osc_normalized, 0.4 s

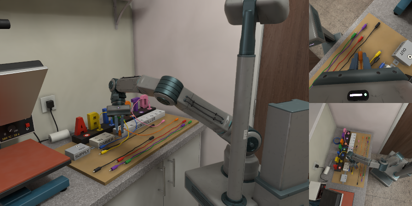R 382 450 122, -49 13 -86, 26 97 0, 12. Base. Camera -652 690 568, 89 -36 -29, -38 -92 -2

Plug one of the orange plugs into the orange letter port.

[0.236, -0.279, 0.121, -0.023, -0.329, 0.544, 0.99, 0.000, 0.000, 0.000]
